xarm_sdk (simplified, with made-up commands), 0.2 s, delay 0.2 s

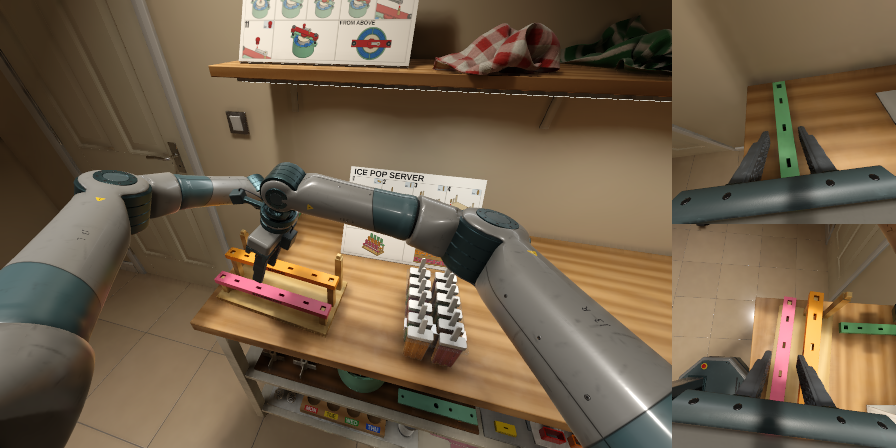R 518 300 1023, 3 34 -94, 99 -10 0, 46. L 878 409 916, 62 0 -79, 0 -100 0, 52. Base. Head 14 37. Camera 141 25 1491, 77 20 -61, 25 -97 0
right.set_servo_cartesian([518.3, 300.1, 1023.3, -179.9, -20.0, 84.1])
right.set_gripper_position(307)
left.set_servo_cartesian([878.1, 408.8, 915.6, 179.9, -38.1, 0.2])
left.set_gripper_position(346)
base.move(0.0, 0.0, 0.0)
head.move(14.3, 37.0)

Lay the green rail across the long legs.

right.set_servo_cartesian([518.1, 300.3, 1023.5, -179.9, -20.0, 84.1])
left.set_servo_cartesian([878.2, 407.1, 886.5, 180.4, -37.9, -0.1])
base.move(0.0, 0.1, 0.0)
head.move(14.3, 37.1)
